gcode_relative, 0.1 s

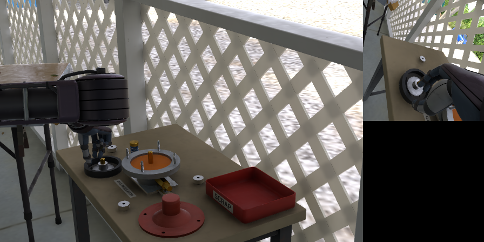R 433 -133 56, 0 0 -100, 93 37 0, 26, tips 13 20 104, 20 59 105, 5 59 105, -8 34 56, -18 33 50. Base. Camera -300 -1114 613, 68 64 -36, 67 -74 -3

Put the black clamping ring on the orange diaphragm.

G91 G1 X-0.3 Y0.1 Z-5.3 A0.0 B0.0 C0.0 S24.9
M100 (thumb) 0.0 1.5 0.0
M100 (index) 0.0 -1.3 0.1
